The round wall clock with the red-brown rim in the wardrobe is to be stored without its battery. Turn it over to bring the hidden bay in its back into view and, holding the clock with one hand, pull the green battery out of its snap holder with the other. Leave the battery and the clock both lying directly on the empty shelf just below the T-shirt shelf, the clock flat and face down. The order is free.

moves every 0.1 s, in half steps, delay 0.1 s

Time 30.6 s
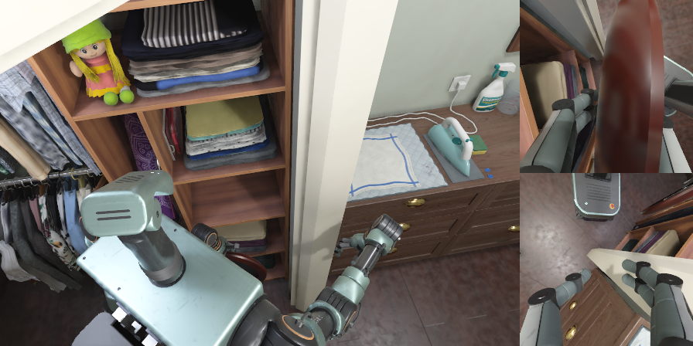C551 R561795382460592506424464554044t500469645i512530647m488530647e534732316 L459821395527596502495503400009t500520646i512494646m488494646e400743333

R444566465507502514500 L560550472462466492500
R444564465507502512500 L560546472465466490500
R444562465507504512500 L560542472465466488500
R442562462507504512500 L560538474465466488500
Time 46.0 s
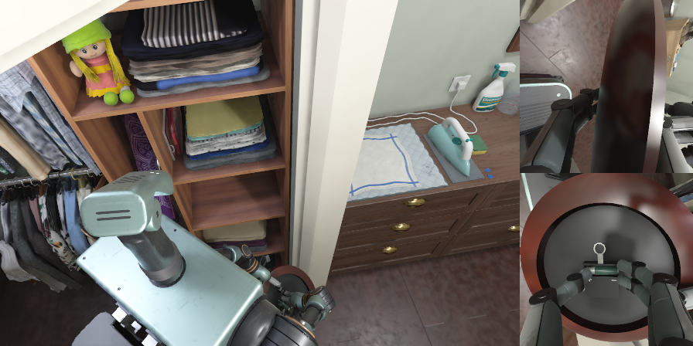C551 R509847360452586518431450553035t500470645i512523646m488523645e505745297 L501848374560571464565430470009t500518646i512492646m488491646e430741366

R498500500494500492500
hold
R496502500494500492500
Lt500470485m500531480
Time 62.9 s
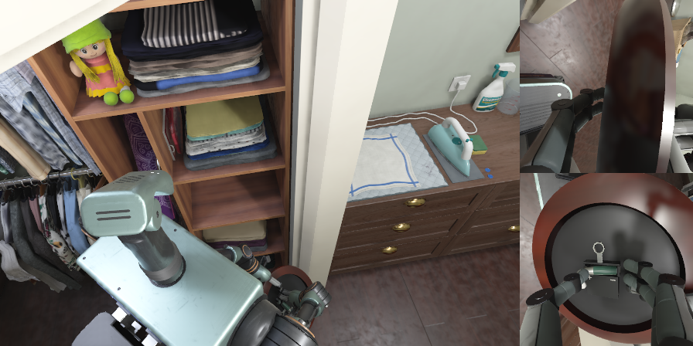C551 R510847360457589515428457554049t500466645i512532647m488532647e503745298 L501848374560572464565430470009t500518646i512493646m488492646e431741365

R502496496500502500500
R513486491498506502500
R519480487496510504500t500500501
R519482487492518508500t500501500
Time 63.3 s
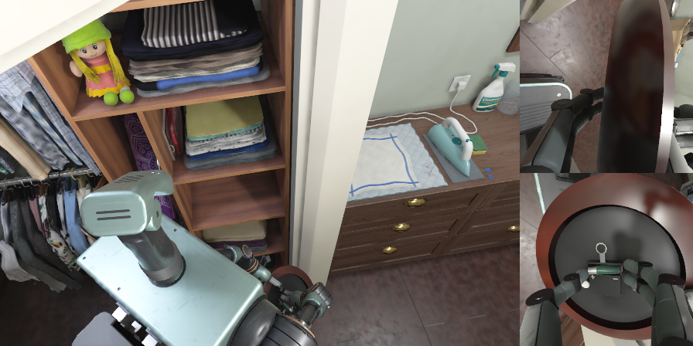C551 R512845359457589515430457557050t500465646i512532647m488532647e504745296 L501848374560571464565430470009t500518646i512493646m488492646e431741365

R515490489487524511500
R512494493485528511500
R510494493485528511500
R510492493487528511500
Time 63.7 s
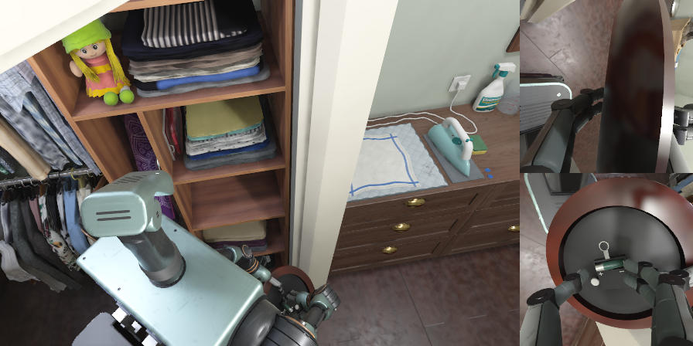C551 R515844357453587515444458571049t500467645i512532647m488532647e506745295 L501848374560571464565430470009t500518646i512493646m488492646e431741365

R511494491487526509500
R508496492489522509500
R506496494492518508500
R504496496496510504500
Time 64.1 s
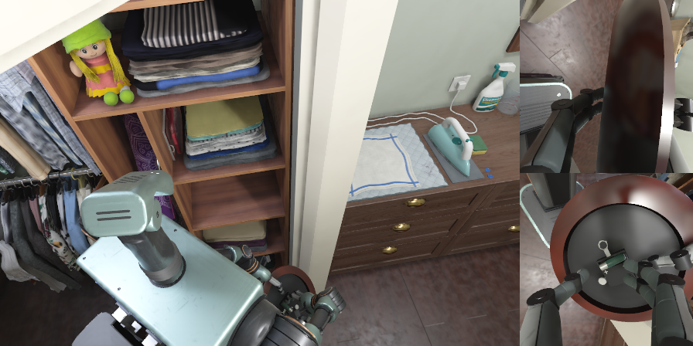C551 R517843356450585516460461583049t500467645i512532647m488532647e509745294 L501848374560571464565430470009t500518646i512493646m488492646e431741365

hold
R498498498
hold
Rt500499500i500501500m500501500
Rt500491503i500509503m500509503
Rt500479504i500524503m500524503
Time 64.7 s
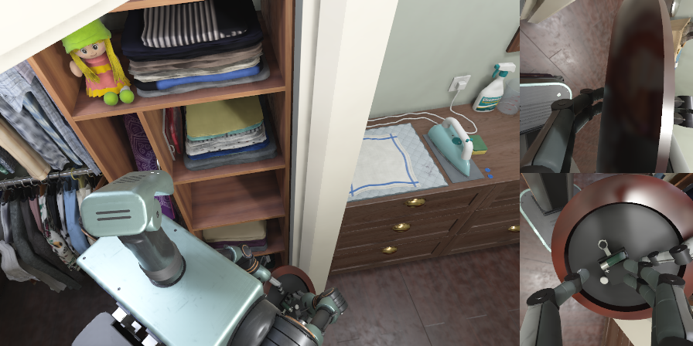C551 R517843355449585516463462585049t500466646i512533647m488533647e510745294 L501848374560571464565430470009t500518646i512493646m488492646e431741365

Rt500468502i500531502m500531502
Rt500470498i500529498m500529498
Rt500480497i500522496m500522496
Rt500487497
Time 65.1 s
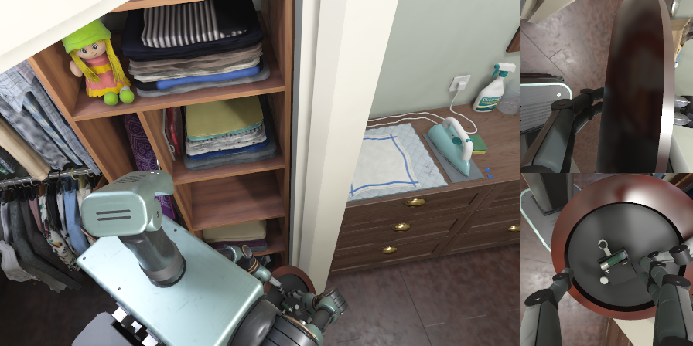C551 R517843355449585516463462585113t500434648i512565649m488565649e510745294 L501848374560571464565430470009t500518646i512493646m488492646e431741365

hold
hold
Ri500501500m500501500
R498498498498502500500t500507500i500493500m500493500
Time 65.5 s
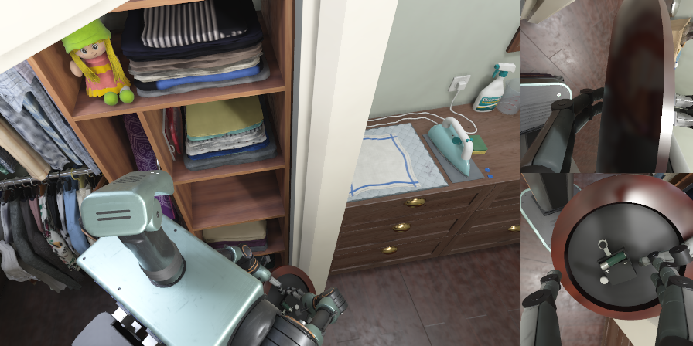C551 R517843355449585516463462585126t500425646i512574646m488574646e510745294 L501848374560571464565430470009t500518646i512493646m488492646e431741365

R498498498498504502500t500512499i500487500m500487500
R498498500496508504500t500511499m500488500
R498500500496510504500t500509500i500489500m500489500
R498500500496510504500t500507500i500488500m500488500
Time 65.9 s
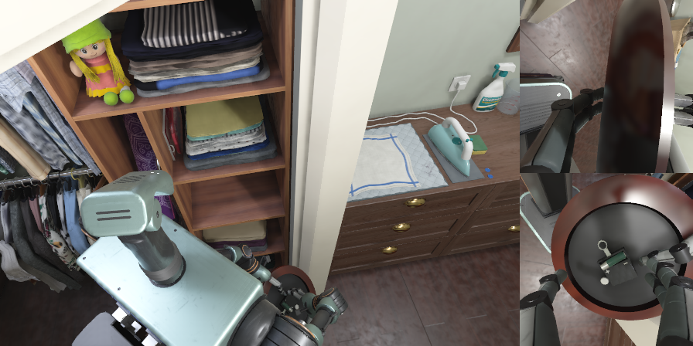C551 R517843356448584516467463587108t500436645i512561647m488561647e511745295 L501848374560571464565430470009t500518646i512493646m488492646e431741365

R498498498494510502500t500506500i500488500m500488500 L498492500498502498500
R498496498494510502500t500506500i500488500m500488500
R496496500494510504500t500507500i500488496m500488496 L498492500
R498498500496510504500t500508500i500488492m500488492 L498494500498500498500
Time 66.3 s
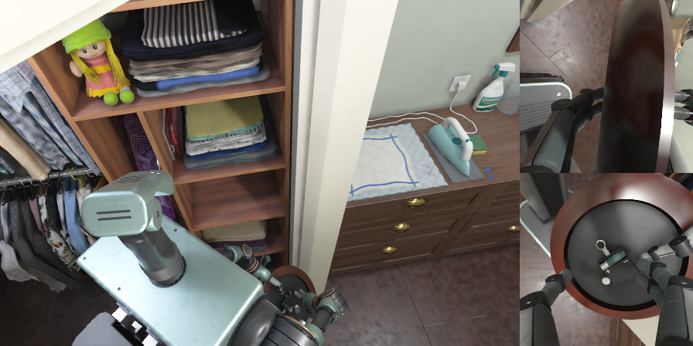C551 R517843355448584517474466590087t500444646i512548647m488548647e511745294 L501848374560571463565430470009t500518646i512493646m488492646e431741365

R500498500496510502500t500508500i500487486m500487486 L498492498
R498496498494510502500t500509498i500488487m500488487
R498496498494510504500t500509494i500490491m500490491 L498492498498500496500
R496496498494510504500t500510491i500490496m500490496
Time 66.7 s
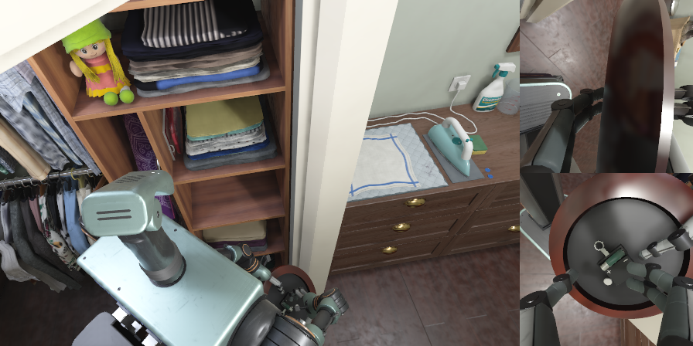C551 R517843356448583517481469593064t500452646i512533634m488533634e511745294 L501847374560571463565430470009t500518646i512493646m488492646e430742365

R498496500496510502500t500510488i500494499m500494499 L498492500
R498494500496510502500t500512489i500495500m500495500 L498492500496500498500
R498496498494512502500t500510492i500495500m500495500 L498490500496500496500
R498496498494512502500t500508496i500495500m500495500 L498490500
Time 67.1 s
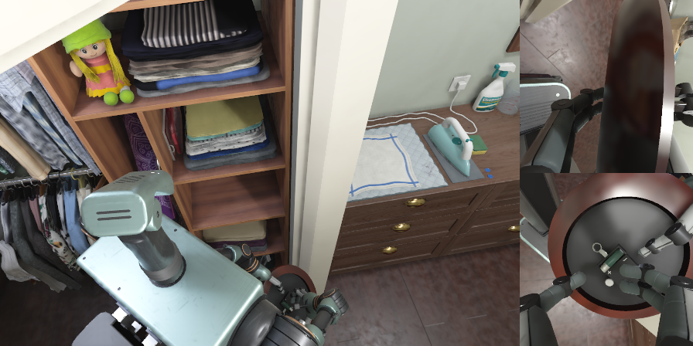C551 R517842356447583518489472595041t500466633i512524631m488524631e511745294 L501847374561570462564429470009t500518646i512493646m488492646e430742365

R498494500494510502500t500506499
R498494500496510502500t500505500 L498492498498500496500
R498494500496510502500 L498490498
R498494498494510504500t500508497i500495498m500495498
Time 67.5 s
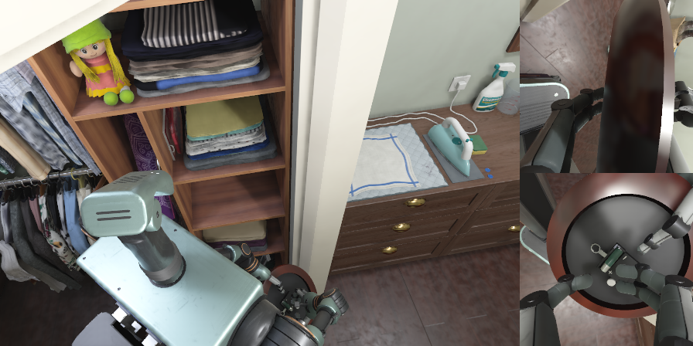C551 R517841356447583519497476597028t500475630i512520631m488520631e510745293 L502846374562569462563428471009t500518646i512493646m488492646e430742365

R498494500494510502500t500504500i500499500m500499500 L498492500496500498500
R498494500494510502500t500505498i500495498m500495498 L500490500496502496500
R496494500494512502500t500500501i500502501m500502501
R498494498496512502500 L496490498498500496500
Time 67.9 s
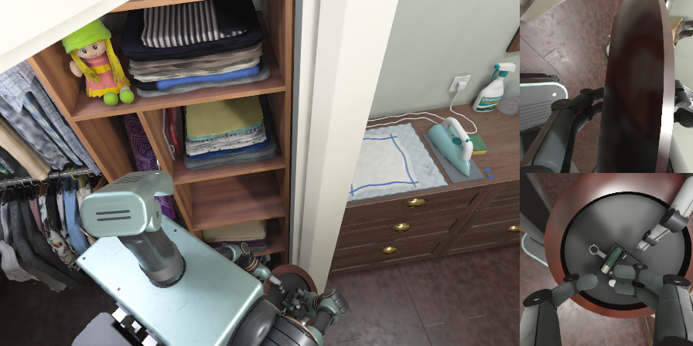C551 R517840356447583519505481598019t500481628i512516629m488516629e509745292 L502845374562568461561427471009t500518646i512493646m488492646e429742365

R498494498496510502500
R498494498494510502500 L498490498496500496500
R498494500494510502500 L500490500
R498496500494512502500 L500490502
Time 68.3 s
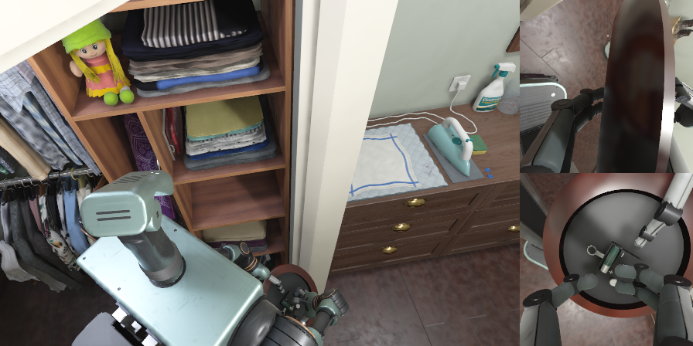C551 R517840356448583520512484598021t500480629i512519630m488519630e509745291 L502844374563567460561426472009t500518646i512493646m488492646e429742364

R498494500496512502500 L498492500498500496500
R498494498496510502500 L498490498
R498494498496510502500 L498490498
R498494498494510502500 L498490498496500496500
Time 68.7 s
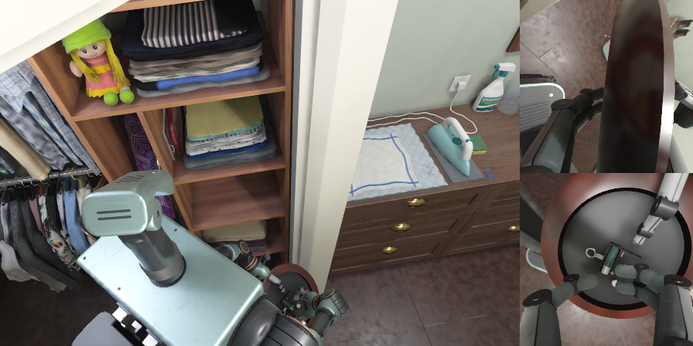C551 R517839356448583521521488597022t500480629i512519630m488519630e508746290 L502843375564566460560425472009t500518646i512493646m488492646e428742364

R498494498494512502500 L500490500
R498494500496510502500
R498496500496510502500 L498490500498502496500
R498496500496512502500 L498490498
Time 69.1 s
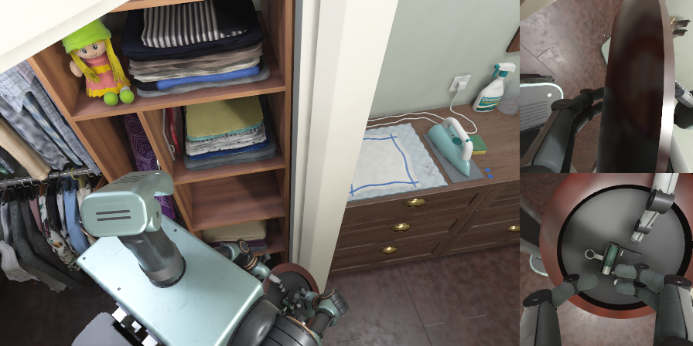C551 R517838356449583522529493595022t500480629i512519630m488519630e507746289 L502842375565564459559424473009t500518646i512493646m488492646e428742364

R498494498496512502500 L498490500
R498494498496510502500
R498494500494510502500 L498492498496500496500
R498496500494512502500 L498492498
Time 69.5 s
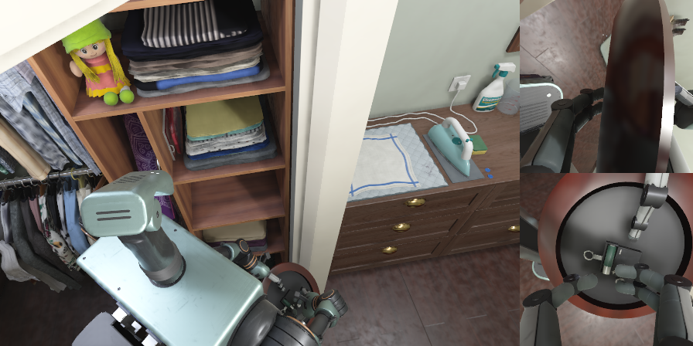C551 R517837356449583523536496593022t500480629i512519630m488519630e507746288 L502842375565564459558423472009t500518646i512493646m488492646e428743364

R498496500496512502500 L498492500
R498496498496510502500 L498492500
R498496498496510502500 L498492498498500496500
R498498498496510502500
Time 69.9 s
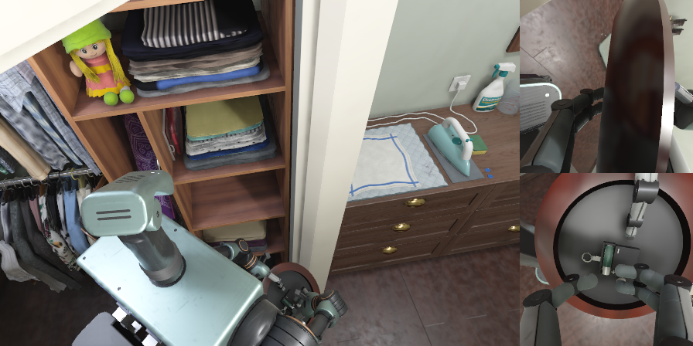C551 R517837356450583524544501590022t500480629i512519630m488519630e506746287 L502841375566563458557422473009t500518646i512493646m488492646e427743364

R498498498496512504500 L498492500
R498498498496512504500
R498498498496510502500
R498498500496510502500 L498494498
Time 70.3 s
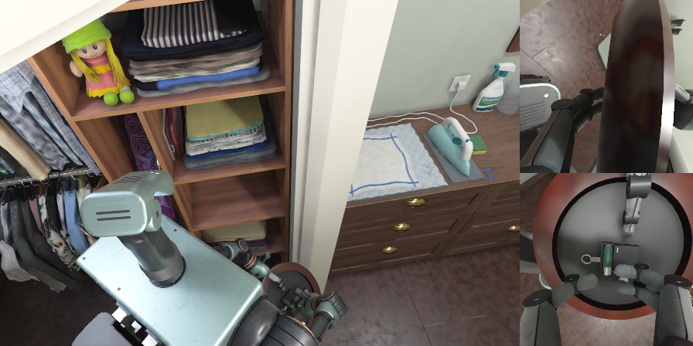C551 R516837356450583525551505586022t500480629i512519630m488519630e506746287 L502841375566562458556422473009t500518646i512493646m488492646e427743364

R496498500496510502500
R496498498496510502500
R498498498498510502500
R500498500498508502500
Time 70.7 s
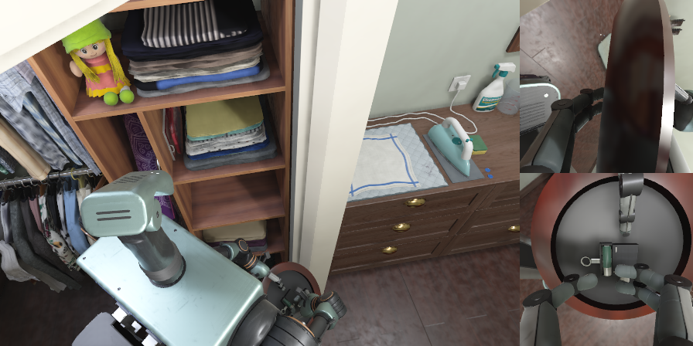C551 R516837356451583526557508582022t500480629i512519630m488519630e505746286 L502840375566562458556422473009t500518646i512493646m488492646e427743364

hold
L498494500
hold
hold
R490510501 Lt500470486m500532478
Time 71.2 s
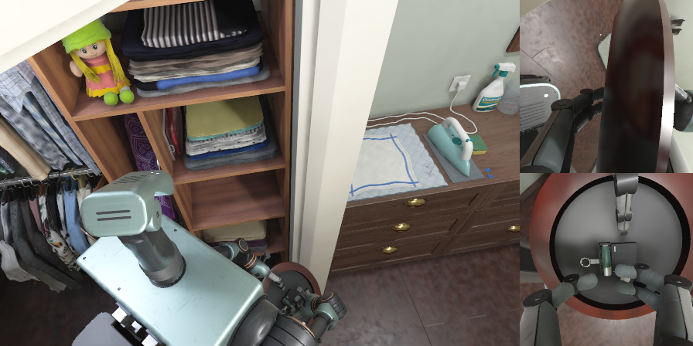C551 R516837356451583527559509580022t500480629i512519630m488519630e505746286 L503840375566562458556422473009t500518646i512493646m488492646e427743364

R484522507502498500500
R481526509
R486520507500500500500
R486518503
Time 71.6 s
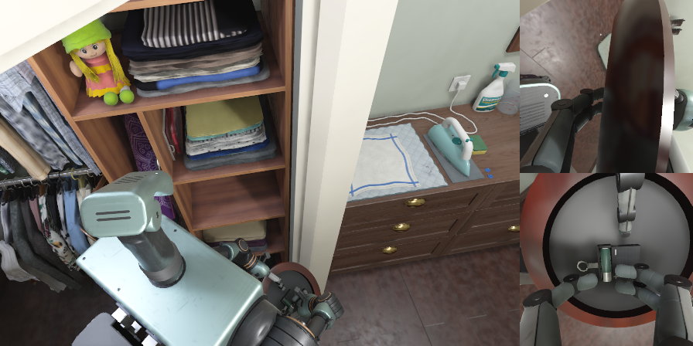C551 R513841358450583527559509581022t500480629i512519630m488519630e506746290 L502840375566562458556422473009t500518646i512493646m488492646e427743364

R490512503
R494506502
hold
L498494498496500496500
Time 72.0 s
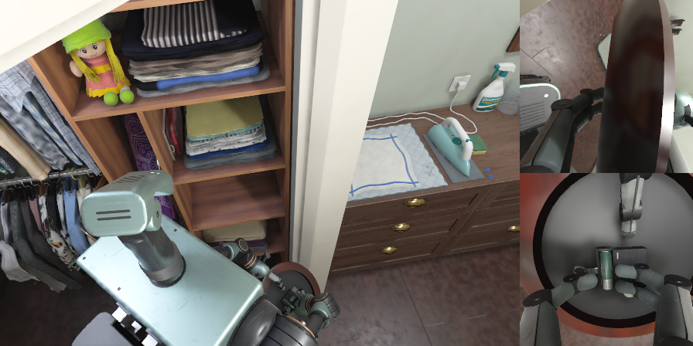C551 R512844359450583527559509580022t500480629i512519630m488519630e506746292 L502840375566562458556422473009t500518646i512493646m488492646e427743364

hold
L498494500498500498500
hold
hold
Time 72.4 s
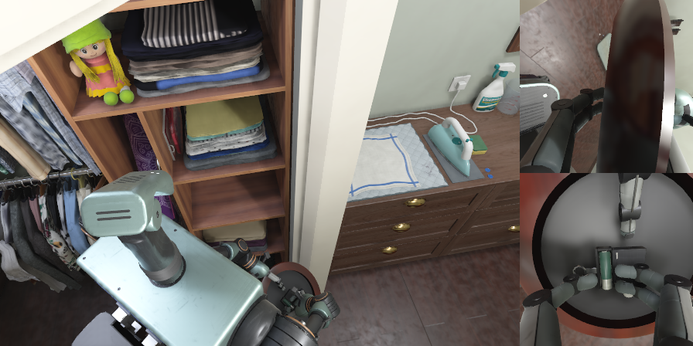C551 R512844359451583527559509580022t500480629i512519630m488519630e506746291 L502840375567562458556421474009t500518646i512493646m488492646e427743364

Rt500504500i500496500m500496500
Rt500505500i500495500m500495500
hold
Rt500503500i500495500m500495500
Rt500503500i500495500m500495500
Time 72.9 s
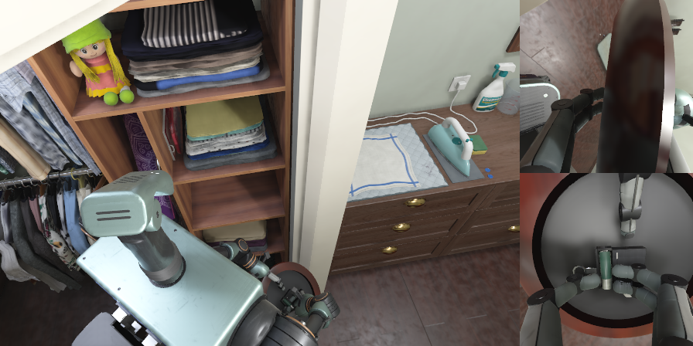C551 R512844359451583527559509580014t500484629i512515630m488515630e506746291 L502840375567562458556421474009t500518646i512493646m488492646e427743364

Ri500495500m500495500
Rt500503500i500495500m500501500
Rt500499500i500499500m500499500
Rt500503497i500497498m500497498
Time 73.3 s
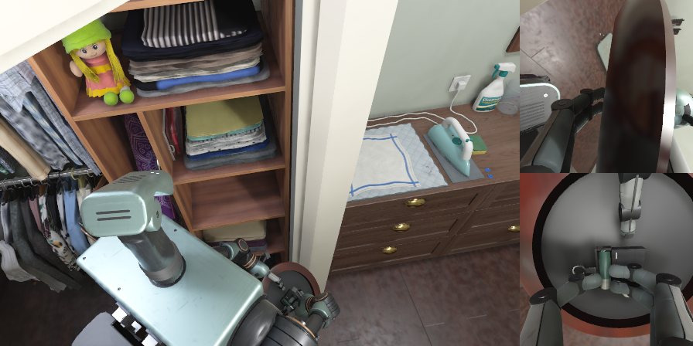C551 R512844359451583527559509580008t500486630i512511631m488512631e506746292 L502840375566562458556422473009t500518646i512493646m488492646e427743364

Rt500506495i500494496m500494497 L500494498
Rt500509494i500493495m500493496
Rt500509495
Ri500492496m500492497
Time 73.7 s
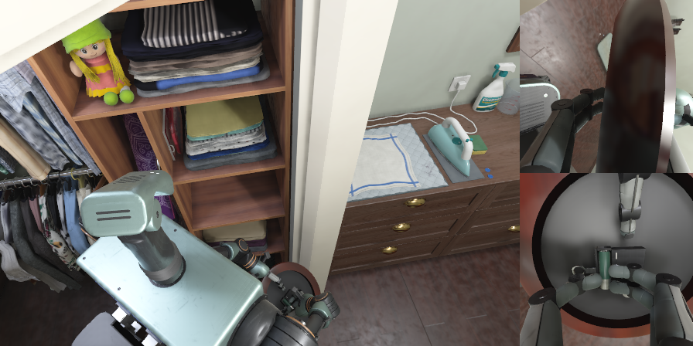C551 R512844359451583527559509580008t500486629i512511630m488511630e506746292 L502840375566562458556421473009t500518646i512493646m488492646e427743364

hold
hold
Rt500510494
hold
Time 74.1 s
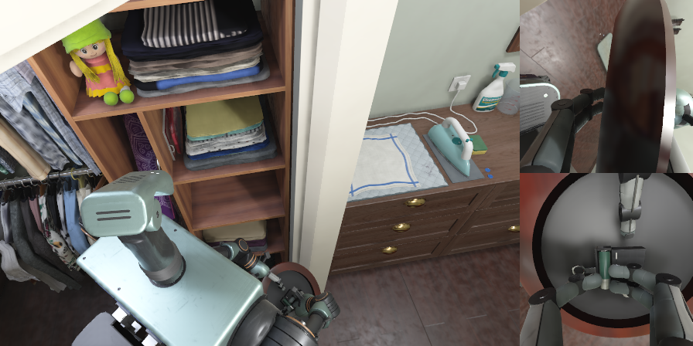C551 R512844359451583527559509580008t500486629i512511631m488511630e506746292 L502840375566562458556421473009t500518646i512493646m488492646e427743364

hold
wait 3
R500494496
R504488494
R508480492
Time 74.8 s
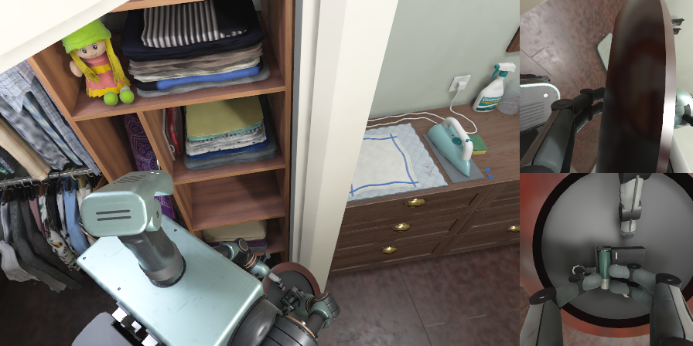C551 R512843359451583527559509580008t500486629i512511631m488511631e506746291 L503840375566562458556421473009t500518646i512493646m488492646e427743364

R515472491
R521462487
R525456485
R527452484
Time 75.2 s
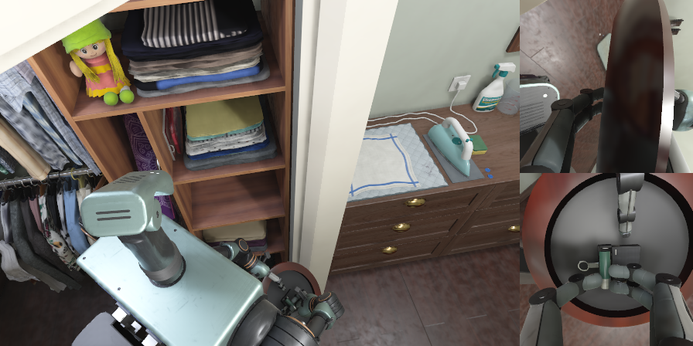C551 R515838357451583527559509580008t500486629i512511631m488511631e505746287 L503840375567561458556421474009t500518646i512493646m488492646e427743364

R527452484
R527452484
R525454485
R525456485
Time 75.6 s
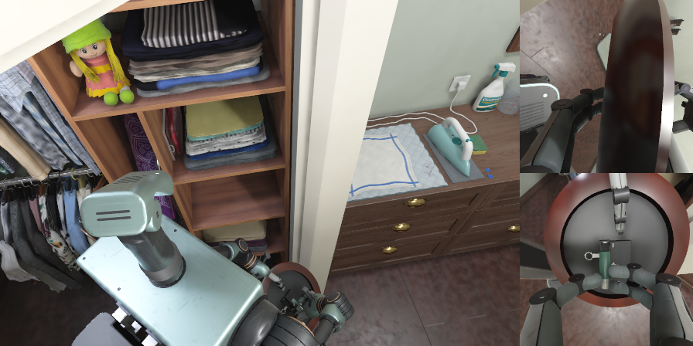C551 R522827353451583527559509580008t500486629i512511631m488511631e507746279 L503840375567561458556421474009t500518646i512493646m488492646e427743364

R521462487
R511478491
hold
R498498498
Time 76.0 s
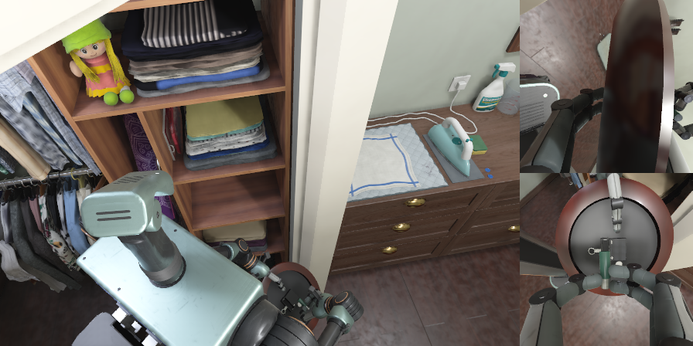C551 R526821351451583527559509580008t500486629i512511631m488511631e509745276 L503840375567561458556421474009t500518646i512493646m488492646e427743364

hold
R498498500
R498508500i500491494m500493496e502510502 L498504500e498512498
R498524500e502526502 L498520500e498528498
R498540498e502540502 L496538498e500540502
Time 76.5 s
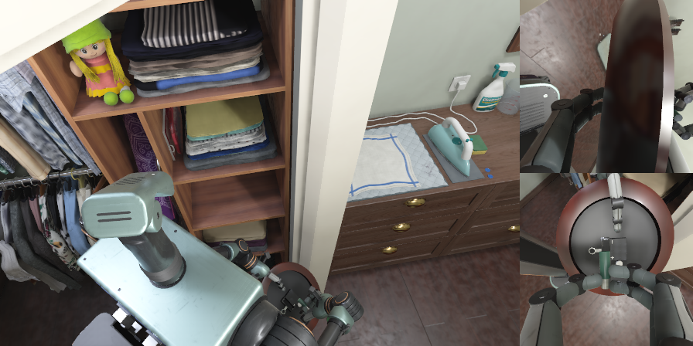C551 R526823351450583527559509580008t500486629i512511631m488511631e509746276 L503842375567562458556421474009t500518646i512493646m488492646e427743364

R498548498e502544504 L498546500e505542510
R498550500e502544504 L498548500e507540512
R498546500e502546502 L498542502e502544504
R498528500e500540498 L498528498e489546483
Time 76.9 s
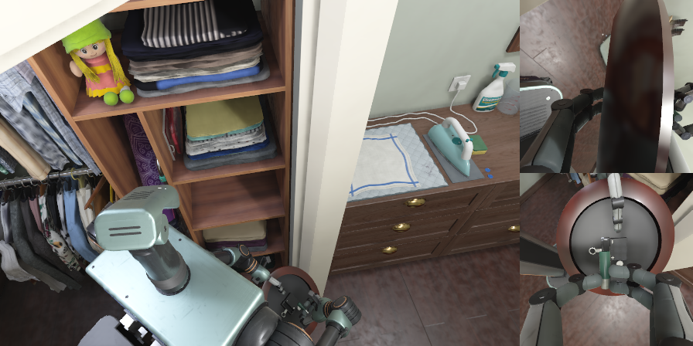C551 R526834351450583527559509580008t500486630i512511631m488511631e509758277 L503853375567562458556421474009t500518646i512493646m488492646e428754366

R498512498 L498510498
hold
L498492500
hold
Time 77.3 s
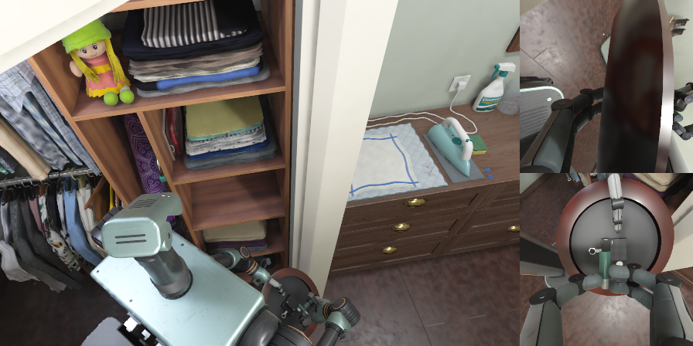C551 R526836351450583527559509580008t500486630i512511631m488511631e509761276 L503855374567561458556421474009t500518646i512493646m488492646e427758364

hold
R498498498 L484494501498494498500
L468490502496488498500
L450486505496482500500
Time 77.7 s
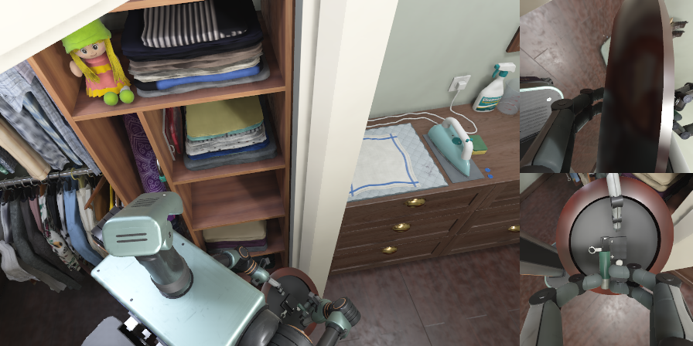C551 R526836351450583527559509580008t500486630i512511631m488511631e509761276 L500855375568561460557421477009t500518646i512493646m488492646e423759360

L443478513498476500500
L437472518500470500500
L436464524502466500500
L436452530504460500500
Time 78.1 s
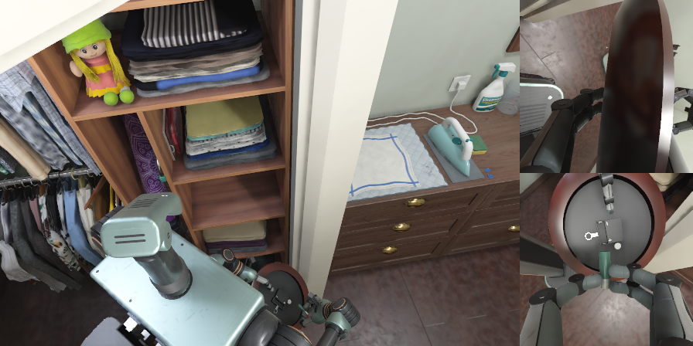C551 R525836351450583527559509580008t500486630i512511631m488511631e509761276 L489851378573562472561422486009t500518646i512493646m488492646e412761350

L438444534506458500500
L439434540508456498500
L443426543510454497500
L449416545508450492500
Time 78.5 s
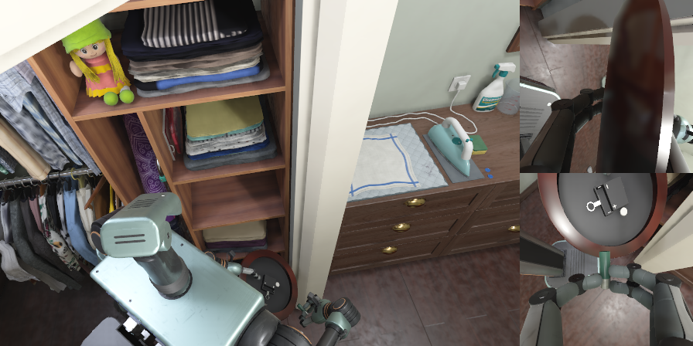C551 R526836351450583527559509580008t500486630i512511631m488511631e509761276 L475838388576565503564424504009t500518646i512493646m488492646e391757332

L457412542509450488500
L463408542509450485500
L468410538509452483500
L473414542509454481500
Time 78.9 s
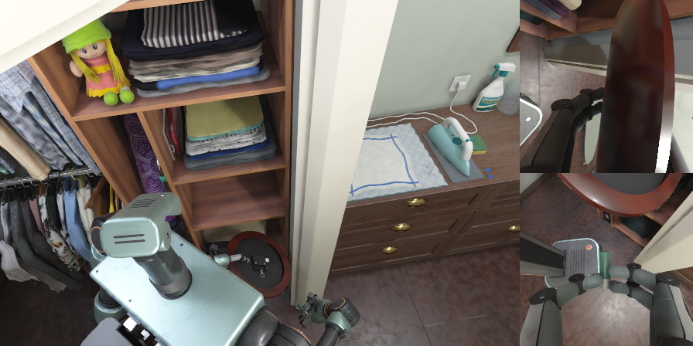C551 R526836351450583527559509580008t500486630i512511631m488511631e509761276 L467822396575559530556419519009t500518646i512493646m488492646e383751323

L477420547509454481500
L479436551511452481500
L481454555513452483500
L480478559515454485500
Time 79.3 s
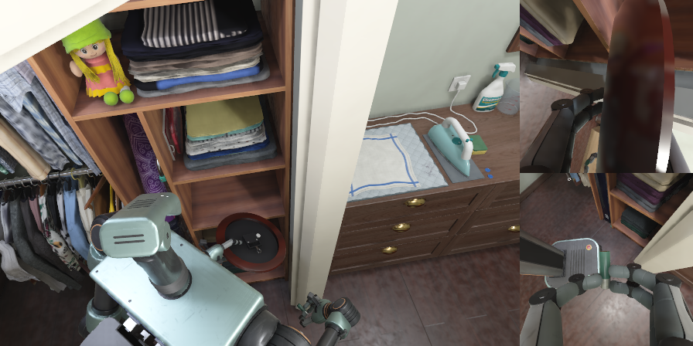C551 R525836351451583527559509580008t500486630i512511631m488511631e509761276 L462808407567547558537412530009t500518646i512493646m488492646e381747315

L478494561515454487500
L479508553515460489500
L486510541513468491500t500470485i500526485
L488512535515472491500
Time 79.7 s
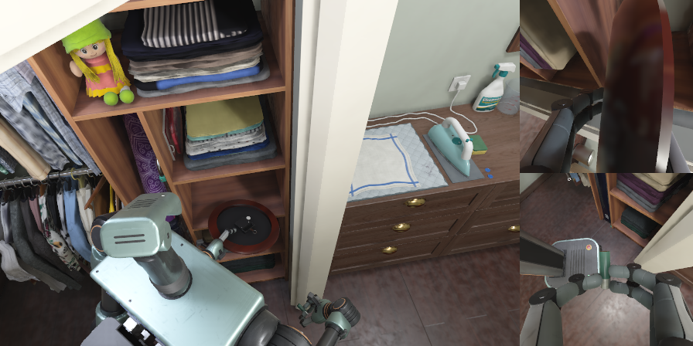C551 R526836351451583527559509580008t500486630i512511631m488511631e509761276 L457809419547535581519406530009t500518646i512493646m488492646e389749315

L486520537517470491500
L480532541521464489500
L476538539523464487500
L478538533523468487500
